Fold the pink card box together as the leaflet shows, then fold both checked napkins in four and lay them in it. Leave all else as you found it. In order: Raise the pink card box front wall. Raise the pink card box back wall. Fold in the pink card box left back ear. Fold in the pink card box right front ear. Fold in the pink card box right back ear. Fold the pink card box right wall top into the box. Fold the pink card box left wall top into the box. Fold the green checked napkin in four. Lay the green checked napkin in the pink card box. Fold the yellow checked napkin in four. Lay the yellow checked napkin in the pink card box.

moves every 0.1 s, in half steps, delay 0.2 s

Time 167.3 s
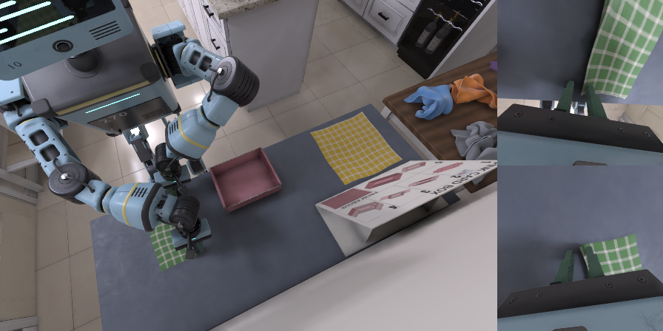C563 R445700272493593463410478462024e375639309 L420701324483597483411478461024e486604362

R513462505 L511462504
R511454504 L509454504
R505468502 L504468503
R501490502
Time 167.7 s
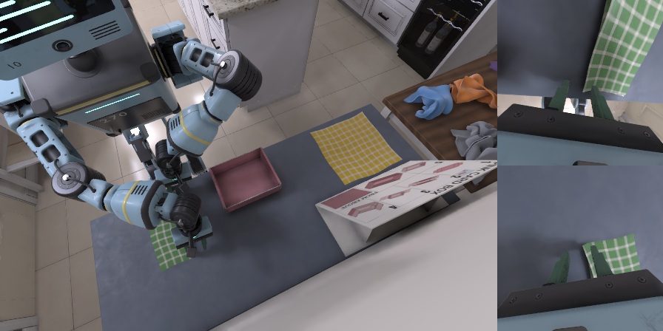C563 R447695272493593463411478461040e376638310 L422696325483597483411478461040e489601365

hold
hold
hold
hold
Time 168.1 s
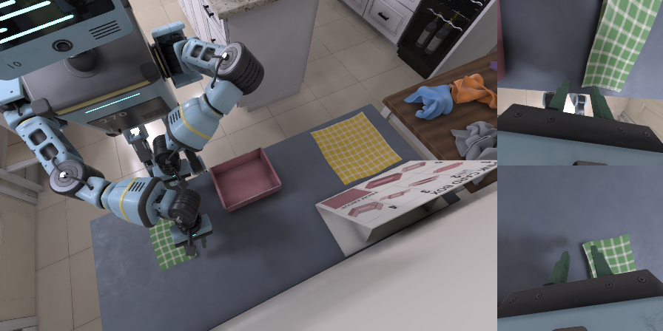C563 R448691273493593463411478461040e377636310 L423692325483597483411478461040e490599367

R502498499
hold
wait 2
R480498492503488501500 L506496499497514499500
R461494484505474502500 L511492499496526497500e508492512
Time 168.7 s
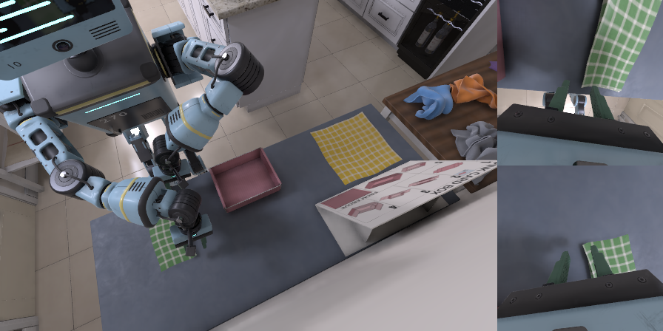C563 R448691273493593463411478461040e377636311 L423692325483597483411478461040e490599367

R450492480505468502500 L513490498497530495500
R451494486507468501500 L513492496497532495500
R453494490507470501500 L513494494496532497500
R456496493507470501500e436494465 L513494489496530497500
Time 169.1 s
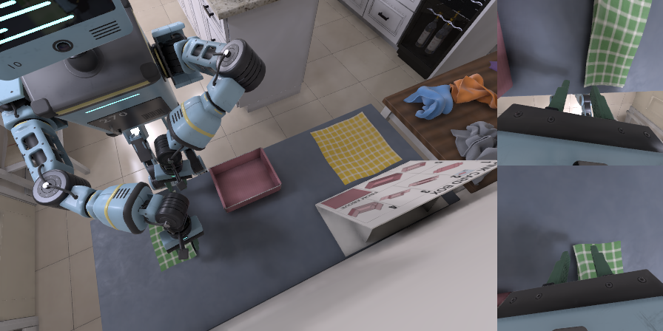C563 R441690270498594465418478447040e366636302 L425691325483597484405479476040e491598368

R457496495507470501500 L512494488497530495500
R458498496507470501500 L510496484497532495500
R460500500507470501500 L509498482496532497500
R461500502505468502500 L511498481496530497500
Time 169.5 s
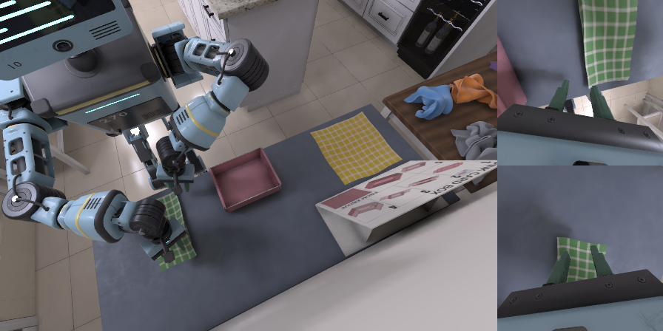C563 R433688268504595469431480430040e352636294 L427690323482597485402481497040e493599370

R462500503505468502500 L508498480496530496500e497504495
R463500507507470501500 L506500477496532496500e493504490
R466500508507470501500 L505502475497532495500
R468504512507470501500 L505502475497530495500
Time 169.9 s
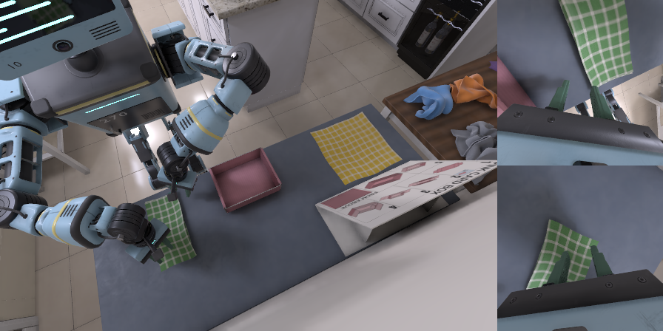C563 R423688269511596475453483414040e340636290 L429689319481597487404484524040e494601369

R471504514507470501500 L505502473496530497500
R472504516505470502500 L505504473496530497500
R475506517505470502500 L502504472496532496500
R476506519507470501500 L499504471496532496500
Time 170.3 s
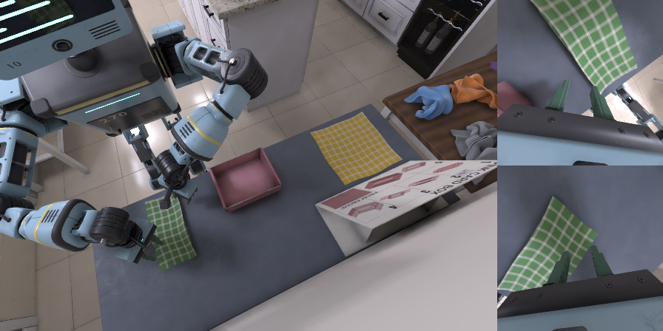C563 R415689271515597483474488404040e330637288 L431689313481598489412488546040e492604367

R479506521507468501500 L498506470496530496500
R480508523505468502500e481500498 L498508470496530496500
R484510526505470502500e484500499 L496510469496530496500
R487510527507470501500e487504500 L494510470496530497500
